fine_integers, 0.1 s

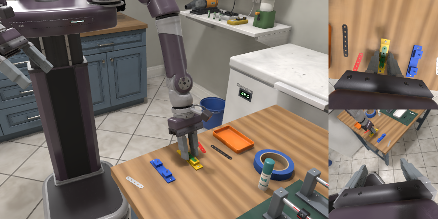R 368 -78 284, 38 57 -73, 84 -55 1, 94. L 532 299 25, 33 4 -94, 14 -99 0, 26. Camera 1091 -52 565, -78 37 -51, 42 91 2
36754,-7793,28418,-23258,-12588,-9205,9400,53204,29923,2467,-30723,-2140,-5186,2604

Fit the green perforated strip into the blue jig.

36780,-7784,28405,-23253,-12589,-9217,9400,53226,29931,2458,-30720,-2139,-5196,2604
